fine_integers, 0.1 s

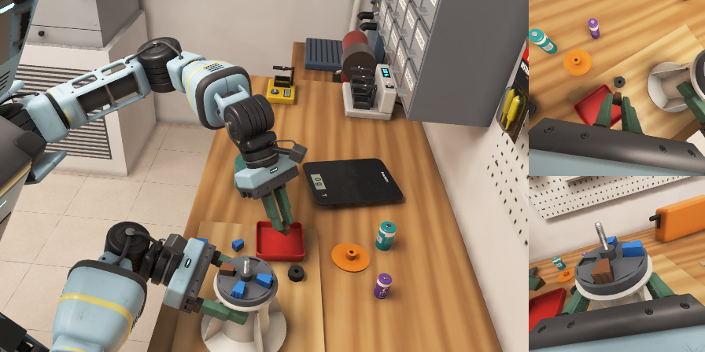R 596 75 101, 96 3 -26, 3 -100 -1, 79. L 621 251 116, 41 -25 -87, -56 -83 -3, 16. Base. Camera 703 -403 729, -15 78 -61, 97 23 5
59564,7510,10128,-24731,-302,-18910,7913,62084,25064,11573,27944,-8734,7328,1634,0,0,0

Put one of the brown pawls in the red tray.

59590,7502,10113,-24749,-319,-18946,7027,62593,27889,7732,29047,-4725,8573,0,-8,4,0
